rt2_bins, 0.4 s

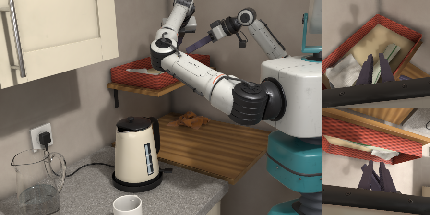R 644 137 400, 61 62 -50, -71 70 0, 18. L 724 179 402, 71 -11 -70, -15 -99 0, 18. Base. Camera -736 741 672, 90 -30 -33, -33 -94 -4

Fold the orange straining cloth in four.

0 86 103 119 131 125 126 208 79 111 124 128 135 139 215 128 128 128
